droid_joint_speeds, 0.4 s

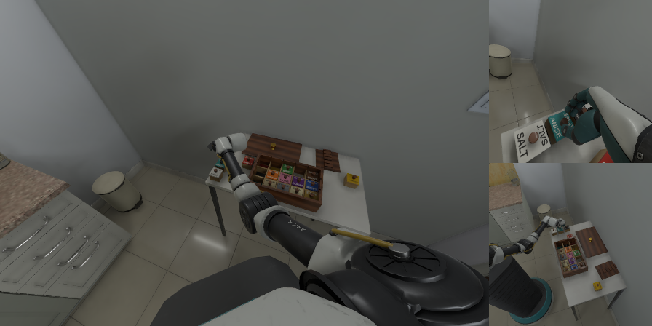R joints 41 -7 56 3 -57 5, 675 -124 81, 5 20 -98, 100 1 6, 22, tips 15 28 124, 24 65 125, 6 65 125, -10 40 66, -21 39 60. Torso joints 447. Base. Camera 67 -30 699, 63 -23 -74, -35 -94 0

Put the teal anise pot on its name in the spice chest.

[-0.02, 0.01, -0.10, 0.02, 0.10, -0.01, 0.76, 0.000, 0.000, 0.000, 0.000, 0.000, 0.000, 0.000, 0.000, 0.000, 0.000, 0.000, 0.000, 0.000, 0.000, 0.000, 0.000, 0.000, 0.000, 0.000]
